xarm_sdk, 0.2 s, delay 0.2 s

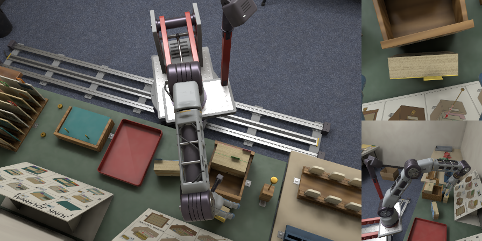R 872 17 140, -26 21 -94, 64 77 -1, 126, tips 18 -81 143, 18 81 143, -18 80 143, -18 -81 143. Base. Camera 1104 -29 1197, -46 -2 -89, 13 99 -9
arm.set_servo_cartesian([872.1, 16.8, 140.2, -179.6, -19.5, 140.1])
arm.set_gripper_position(850)
arm.move_thumb(18.4, -80.7, 143.2)
arm.move_index(18.4, 80.5, 142.8)
arm.move_middle(-18.4, 80.2, 142.7)
arm.move_ring(-18.4, -80.7, 142.8)
base.move(0.0, 0.0, 0.0)

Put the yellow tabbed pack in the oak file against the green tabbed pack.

arm.set_servo_cartesian([884.4, 8.3, 121.0, -180.3, -20.0, 142.7])
arm.move_thumb(18.4, -80.0, 142.9)
arm.move_index(18.4, 80.7, 142.5)
arm.move_middle(-18.4, 81.1, 142.5)
arm.move_ring(-18.4, -80.8, 142.7)
base.move(0.0, -0.1, 0.0)
